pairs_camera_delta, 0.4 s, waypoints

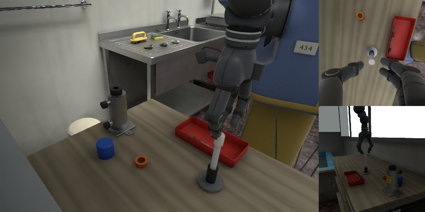R 146 40 471, -2 86 51, 63 -39 67, 42, tips 0 -33 176, 15 32 178, -15 32 178. Base. Camera 474, 2 -86 -51

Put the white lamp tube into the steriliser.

position x=-4 y=+27 z=+15 grip=-27 thumb thumb_x=+0 thumb_y=+14 thumb_z=+0 index index_x=+0 index_y=-13 index_z=+0 middle middle_x=+0 middle_y=-13 middle_z=+0 | base forward=+0 left=+0 turn_left=+0.0
